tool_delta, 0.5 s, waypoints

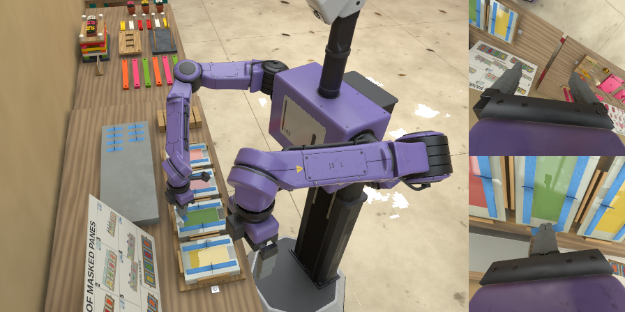R -150 998 804, 0 100 1, 58 1 -81, 0. L 44 631 415, 0 100 0, 50 0 -87, 94. Base. Camera 1054, 2 68 73, 100 -2 0

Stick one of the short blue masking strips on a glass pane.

R443620499499500539499 L500500500500500500500 B500500500
